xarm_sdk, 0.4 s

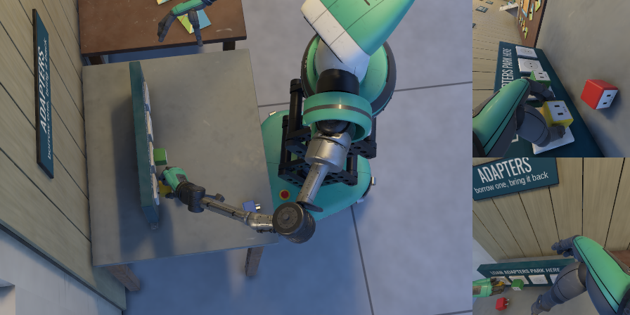R 488 -29 413, 3 74 -67, 100 -1 3, 96, tips 15 -12 123, 21 106 124, 4 106 125, -13 107 122, -28 104 102. L 504 338 106, 54 13 -83, -20 98 2, 39, tips 17 -18 124, 24 -72 125, 7 -72 125, -10 -43 57, -22 -42 51. Base. Camera 252 910 2073, 2 -33 -94, -99 -10 2
right.set_servo_cartesian([487.9, -29.3, 412.8, 177.6, -47.8, 91.0])
right.set_gripper_position(850)
right.move_thumb(14.9, -12.0, 123.1)
right.move_index(21.1, 105.6, 124.2)
right.move_middle(3.9, 106.3, 125.3)
right.move_ring(-12.5, 106.7, 121.6)
right.move_little(-28.1, 104.4, 102.2)
left.set_servo_cartesian([504.2, 338.2, 105.6, 178.5, 33.7, -169.1])
left.set_gripper_position(348)
left.move_thumb(17.4, -17.8, 124.3)
left.move_index(23.8, -72.4, 125.3)
left.move_middle(6.8, -71.8, 125.2)
left.move_ring(-9.8, -42.7, 56.6)
left.move_little(-22.0, -41.6, 51.3)
base.move(0.0, 0.0, 0.0)

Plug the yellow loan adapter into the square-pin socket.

right.set_servo_cartesian([489.5, -29.0, 412.2, 177.7, -47.8, 90.9])
left.set_servo_cartesian([523.4, 349.3, 107.5, 174.3, 34.0, -174.9])
left.set_gripper_position(214)
left.move_thumb(20.6, -62.0, 107.4)
left.move_index(20.9, -49.3, 118.3)
left.move_middle(5.4, -48.7, 116.3)
left.move_ring(-9.8, -43.6, 55.4)
left.move_little(-21.7, -41.6, 51.3)
